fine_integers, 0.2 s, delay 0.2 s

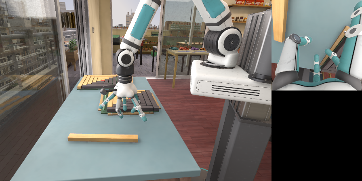R 432 187 59, -1 -3 -100, -17 -98 3, 55, tips 0 -36 147, 113 -36 129, 21 29 146, -21 28 146, -113 -36 129. Base. Camera 193 819 424, 27 -89 -36, -95 -30 3
43241,18664,5910,31007,-2677,-103,5464,0,-3561,14682,11310,-3643,12891,2067,2858,14643,-2087,2820,14642,-11312,-3648,12889,0,0,0

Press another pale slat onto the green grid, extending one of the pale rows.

45746,27620,5891,31095,1959,-33,5474,0,-3612,14694,11319,-3639,12883,2081,2860,14637,-2061,2779,14639,-11321,-3644,12882,6,10,0
